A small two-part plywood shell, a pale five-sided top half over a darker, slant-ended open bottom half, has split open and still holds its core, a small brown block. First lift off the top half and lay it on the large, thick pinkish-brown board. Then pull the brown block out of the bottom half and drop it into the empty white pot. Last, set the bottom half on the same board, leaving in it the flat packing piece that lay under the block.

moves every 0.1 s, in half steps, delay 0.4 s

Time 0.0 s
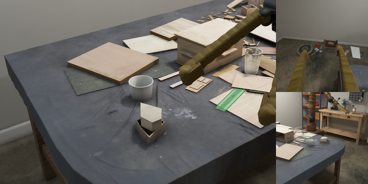C531 R530584380437552443428489569140

hold
R498504506503498500500
R496508515507494500496
R494516528513488500500
R490526540517484500493
R486534552523480500500
R484538561527478500497
R485540566530476500500
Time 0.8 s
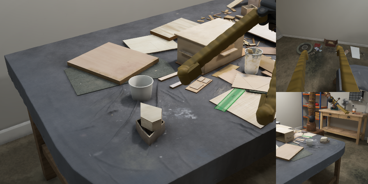C531 R529586383440555442425485565138

R484542565530476500497
R484544565531476498500
R485542566531476498497
R485542566533476500500
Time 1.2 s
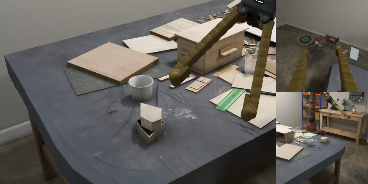C531 R526593395449565444416475547130

R484540565532476501497
R484540565530476500500
R484540565530476500497
R484540565532476501500
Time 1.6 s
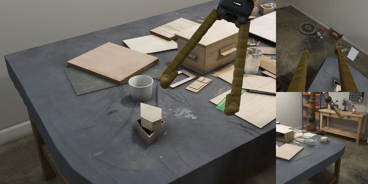C531 R523602409459577451409467524124

R484540565533476500496
R482540567533478500500
R484540565530476500497
R484540565530476500500
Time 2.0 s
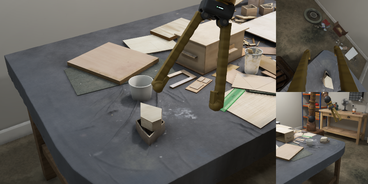C531 R519611424467586461407464499118

R484538565532476501497
R484540565532476501500
R484540565532476501497
R483544572532476501500
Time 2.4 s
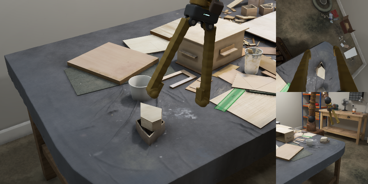C531 R516620438473593474409466475111

R479548582530478500497
R476552585530478500500
R478554583532476501497
R479550574532476501500
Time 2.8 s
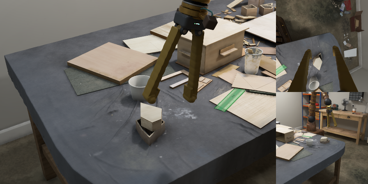C531 R512629453475596490416474452105

R480546563532476501500
R484538548529478502500
R489530534526480502500
R493522522520486503500
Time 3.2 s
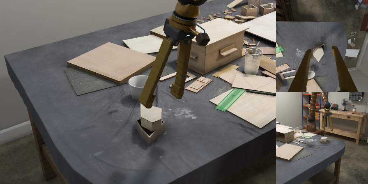C531 R508640470476597506427486433099

R493518512512492501497
R495512506506496499500
hold
R500500500502500501500
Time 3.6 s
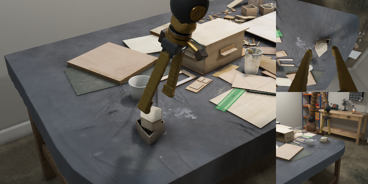C531 R505647479473594519438498422099

hold
hold
hold
R498516503
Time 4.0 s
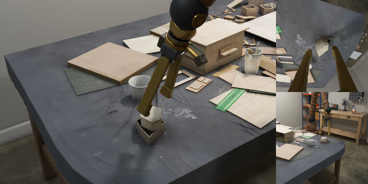C531 R504648480473594521439500421099

R492532507
R486550509
R482556511500500500490
R487550510
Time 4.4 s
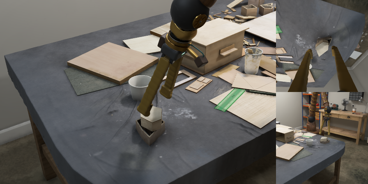C531 R504650480473594521439500421096

R490534507
R495516504
hold
R500500500
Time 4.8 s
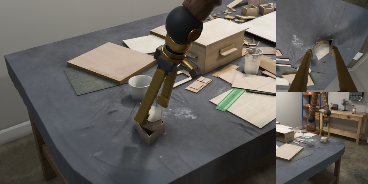C531 R501661482473594521439500421096

R500500500500500500476
hold
hold
hold
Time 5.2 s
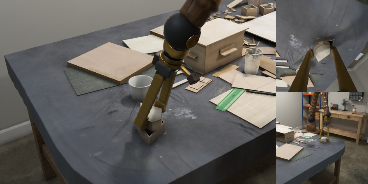C531 R500663483473594521439500421086

hold
hold
hold
hold
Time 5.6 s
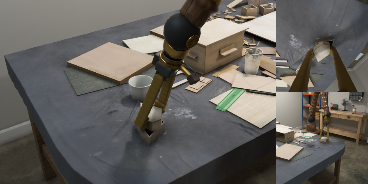C531 R500663483473594521439500421079

R500486500
R500472500
R500458500
R502452501
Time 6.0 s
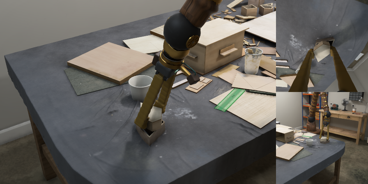C531 R500663483473594521439500421078

R500458500
R500472500
R500486500
R500494500
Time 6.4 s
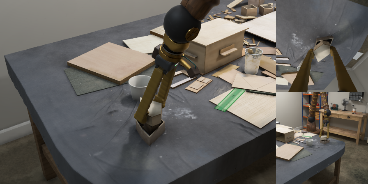C531 R500655483473594521439500421078

hold
hold
R494498515
R486496532
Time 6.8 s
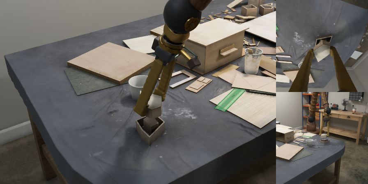C531 R500651483473594521439500421078

R476494552
R467492570502500501500
R460490587
R455488596
R454490601
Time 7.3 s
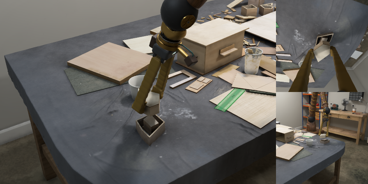C531 R497651489473594521439500421078

R454490601
R453492600
R453494600
R452498601
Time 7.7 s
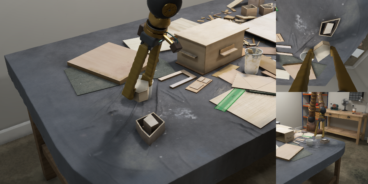C531 R488649509473594520439500421078

R453500602504500501500
R454504601
R454504601
R453508600
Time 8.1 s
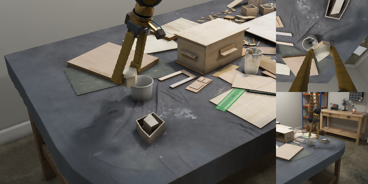C531 R478648530473594520439500421078

R454512601
R454512601
R453512600503500502500
R453512600
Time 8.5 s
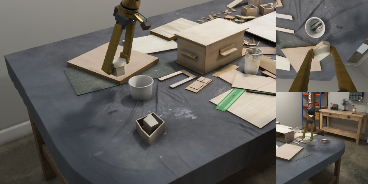C531 R468649552474594521439501421078

R453510600
R453512600
R456514599
R456522595
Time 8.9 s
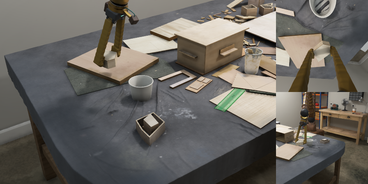C531 R458652573474594521439501421078

R461530586
R472542561
R484544535
R492538514503500502500
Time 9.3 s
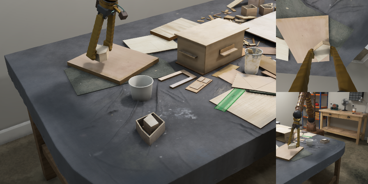C531 R450654592474594521439501421078

R498528503503500502518
R501514498
hold
hold
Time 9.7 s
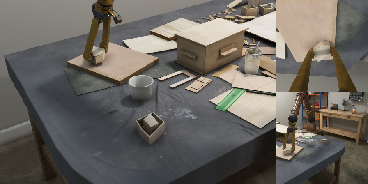C531 R444664604473594522439501421078

R500500500
hold
hold
hold
